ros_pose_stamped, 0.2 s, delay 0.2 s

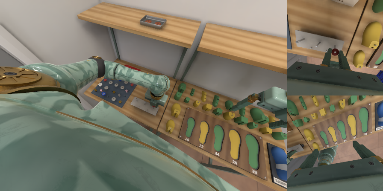R 405 -242 292, 0 0 -100, 0 -100 0, 110. L 342 116 95, 1 1 -100, 11 -99 -1, 23. Base. Head 32 59. Camera 94 36 631, 43 27 -86, 54 -84 0
right_pose: {position: {x: 0.4052, y: -0.2425, z: 0.2922}, orientation: {x: -1.000, y: 0.000, z: 0.001, w: 0.000}}
right_gripper: {position: 0.1100}
left_pose: {position: {x: 0.3418, y: 0.1164, z: 0.0946}, orientation: {x: -0.999, y: -0.053, z: -0.003, w: 0.003}}
left_gripper: {position: 0.0231}
base: {forward: 0.0000, left: 0.0000, turn_left: 0.000}
head: {pan: 0.566, tilt: 1.034}

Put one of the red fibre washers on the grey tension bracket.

right_pose: {position: {x: 0.4052, y: -0.2423, z: 0.2923}, orientation: {x: -1.000, y: 0.000, z: 0.000, w: 0.000}}
left_pose: {position: {x: 0.3419, y: 0.1172, z: 0.0847}, orientation: {x: -0.999, y: -0.053, z: -0.003, w: 0.002}}
left_gripper: {position: 0.0133}
base: {forward: 0.0001, left: 0.0001, turn_left: 0.000}
